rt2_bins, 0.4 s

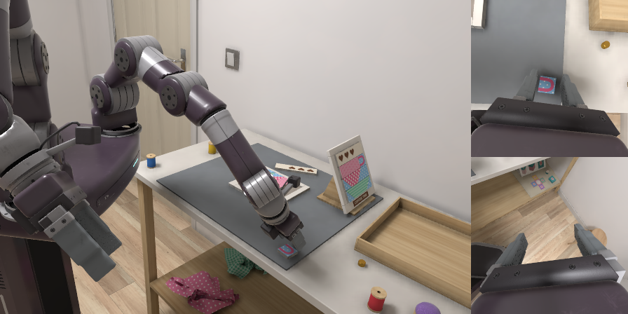R 286 -383 1096, 67 -12 -73, 31 -85 42, 94. L 564 18 849, 39 40 -83, 71 -71 0, 47. Base. Camera 486 -745 1432, -9 90 -44, 99 12 5

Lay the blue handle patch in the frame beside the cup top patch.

0 128 128 128 128 128 128 0 126 126 116 128 128 128 129 128 128 128
